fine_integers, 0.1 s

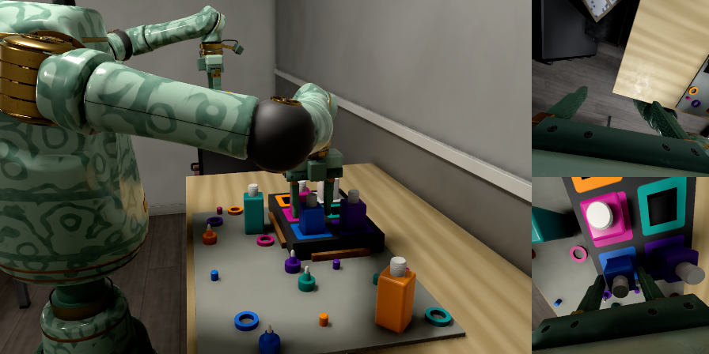R 477 -102 95, 0 0 -100, 100 -7 0, 55. L 367 458 254, 1 0 -100, 0 -100 0, 110. Base. Camera 196 -868 449, 22 92 -33, 97 -24 -2
47724,-10186,9504,23005,21390,63,5492,36656,45824,25362,31388,5,116,11000,0,0,0

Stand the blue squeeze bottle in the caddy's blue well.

47739,-10186,9880,23005,21392,63,5492,36648,45806,25375,31391,4,116,11000,-1,4,0
